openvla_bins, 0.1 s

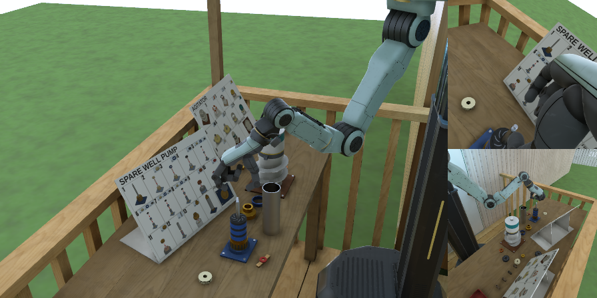R 39 123 1302, 3 96 29, -100 0 8, 33, tips 21 20 133, 21 92 134, 8 52 89, -13 49 79. Base. Camera 994, -4 -87 -50

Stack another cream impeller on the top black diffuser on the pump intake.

128 129 128 129 127 128 72 128 128 128 128 128 128 128 128 129 128 128 128 128 128 128
